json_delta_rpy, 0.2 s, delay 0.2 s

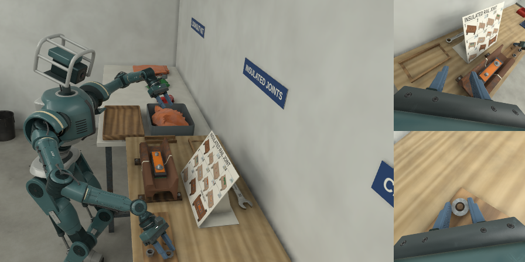R 680 -431 30, 68 -21 -70, -31 -95 0, 38. L 440 309 320, 67 -32 -66, -43 -90 1, 50. Base. Camera 890 -1324 1018, -15 88 -45, 97 21 9

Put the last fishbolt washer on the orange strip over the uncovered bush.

{"right": {"position": {"x": -6.2, "y": 8.2, "z": 20.1}, "rotation": {"roll": 0.0, "pitch": 0.0, "yaw": 0.8}, "grip": 0.25}}
